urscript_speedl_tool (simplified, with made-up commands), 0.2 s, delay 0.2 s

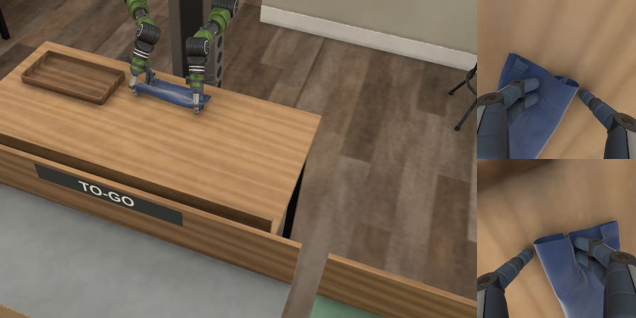R -340 1330 1629, 1 100 2, 55 -2 83, 59, tips 0 -42 145, 12 33 147, -12 34 147. L -109 1330 1539, 1 100 2, -4 2 -100, 57, tips 0 41 145, 12 -33 147, -12 -33 147. Base. Camera 1347, 3 73 68, 100 -4 0

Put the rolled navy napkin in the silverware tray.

right: speedl(in_tool([0.000, 0.000, 0.000, 0.00, 0.00, 0.00]), a=5)
right: rq_move(153)
right: set_thumb([0.000, 0.000, 0.000])
right: set_index([0.000, -0.021, 0.000])
right: set_middle([0.000, -0.018, 0.000])
left: speedl(in_tool([0.000, 0.000, 0.000, 0.00, 0.00, 0.00]), a=5)
left: rq_move(154)
left: set_thumb([0.000, 0.000, 0.000])
left: set_index([0.000, 0.014, 0.000])
left: set_middle([0.000, 0.013, 0.000])
set_base([0.000, 0.000, 0.00])
